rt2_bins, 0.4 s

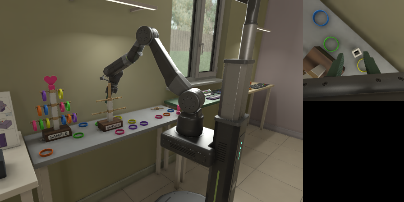R 695 91 157, 29 15 -94, 61 -79 6, 43. Base. Camera -394 853 522, 63 -73 -27, -75 -66 3

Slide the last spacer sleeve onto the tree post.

0 130 117 100 136 131 183 154 128 128 128
